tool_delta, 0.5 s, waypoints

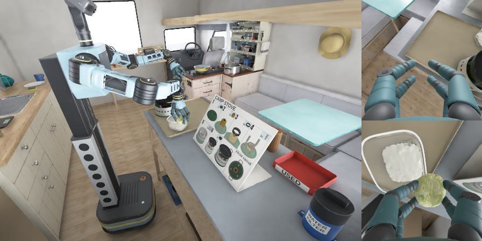R -42 532 931, 0 100 0, 79 0 -61, 42, tips 18 -11 131, 19 48 131, -19 48 131, -19 -11 131. L -20 417 1463, 53 77 -36, -56 0 -83, 24, tips 19 20 131, 19 -20 131, -19 -20 131, -19 19 131. Base. Camera 637, -3 51 86, 100 6 0

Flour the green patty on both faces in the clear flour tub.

R545439500500500484497t500501500i500499500m500499500r500502499 L500500500500500500501i500499500m500500499r500501500 B500500500
